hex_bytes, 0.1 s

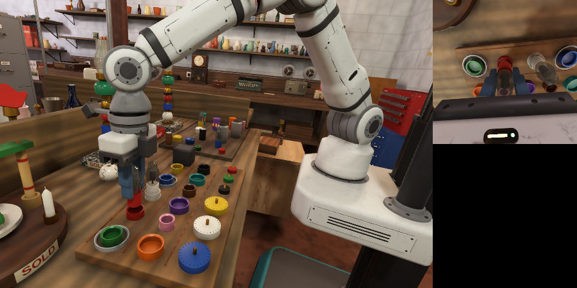R -144 248 386, 1 100 0, 25 0 97, 28. Camera 340, 3 35 94, 100 -9 0

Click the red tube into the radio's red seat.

8007FF81E800800800FEC
